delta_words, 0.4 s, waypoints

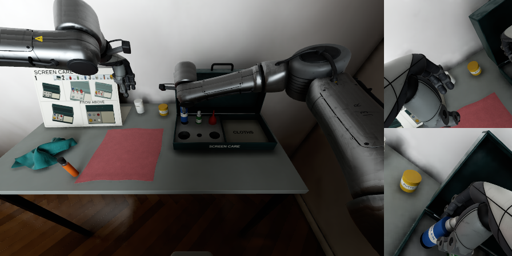R -39 394 579, 0 100 0, -1 0 100, 30, tips 15 26 134, 25 72 135, 7 73 135, -11 47 60. L -234 244 479, 0 100 0, 8 0 -100, 42, tips 14 -22 134, 26 -79 135, 7 -80 136, -11 -43 71. Base. Head 0 42. Camera 523, 0 67 74, 100 0 0

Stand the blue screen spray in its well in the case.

R right 1 down 11 close 15t500514496i499493498m500493498r500500500 L right 0 tipaway 0 open 1t500501500i500500500m500500500r500500500 B500500500 E500499
